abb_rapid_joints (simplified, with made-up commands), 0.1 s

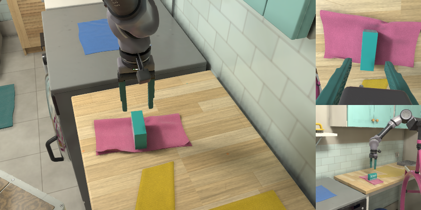R joints -63 45 27 98 -41 51 -36, 301 501 978, 0 0 -100, 80 59 0, 55. Camera 600 5 1514, -32 66 -68, 89 45 2
MoveAbsJ [-63.5,44.7,27.0,97.9,-41.1,51.1,-35.9], v10, fine, tool0;
g_MoveTo 54.8;

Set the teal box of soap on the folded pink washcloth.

MoveAbsJ [-62.8,42.6,28.0,97.4,-40.5,54.4,-38.1], v200, fine, tool0;
